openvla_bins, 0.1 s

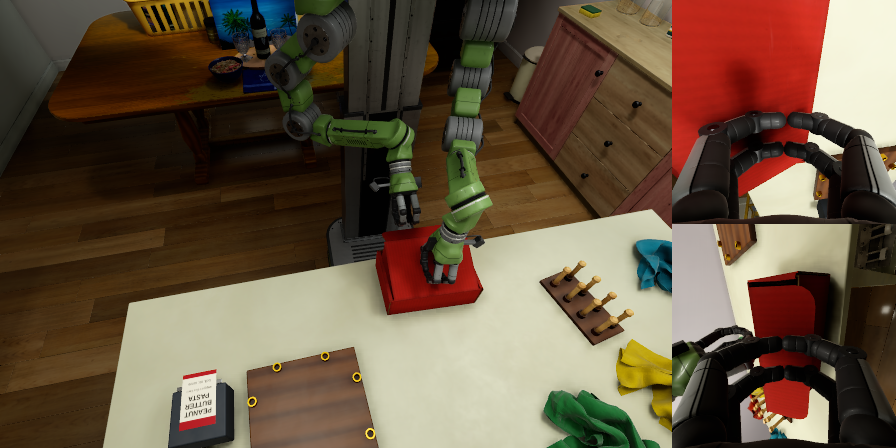R 198 8 989, 12 99 5, -5 -4 100, 0, tips 18 -8 130, 18 5 130, -18 6 130, -18 -7 130. L 249 130 919, -11 71 70, 11 71 -70, 1, tips 18 10 130, 18 -6 128, -18 -7 130, -18 8 130. Base. Camera 929, -3 -61 -79

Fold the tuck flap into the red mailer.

128 127 128 128 128 128 0 128 128 128 128 128 128 128 128 128 128 128 128 128 127 128 128 128 128 19 128 128 128 128 128 128 128 128 128 128 128 128 128 128 128
